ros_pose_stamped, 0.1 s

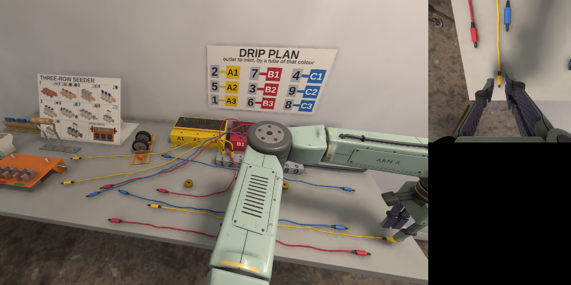R 564 -431 58, 0 -7 -100, 100 0 0, 22. Base. Head 9 38. Camera 241 13 551, 78 12 -62, 16 -99 0
pose: {position: {x: 0.5643, y: -0.4312, z: 0.0581}, orientation: {x: 0.705, y: 0.708, z: -0.025, w: 0.024}}
gripper: {position: 0.0223}
base: {forward: 0.0000, left: 0.0000, turn_left: 0.000}
head: {pan: 0.159, tilt: 0.664}

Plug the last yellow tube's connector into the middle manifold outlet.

pose: {position: {x: 0.5635, y: -0.4262, z: 0.0331}, orientation: {x: 0.707, y: 0.707, z: -0.026, w: 0.025}}
base: {forward: 0.0002, left: 0.0000, turn_left: 0.000}
